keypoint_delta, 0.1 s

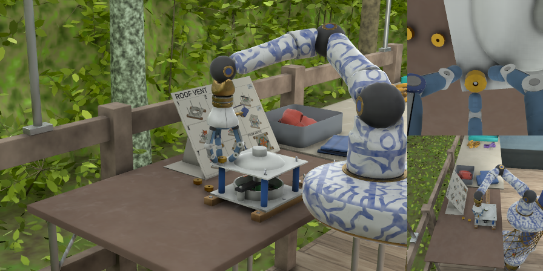R 53 527 1629, 0 100 0, 23 1 -97, 38, tips 0 -27 147, 23 14 147, -23 13 146. Base. Camera 665, 0 27 96, 100 0 0

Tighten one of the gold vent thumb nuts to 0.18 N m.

R500500500501501496498501505t500501500i499499500m501499500 B500500500
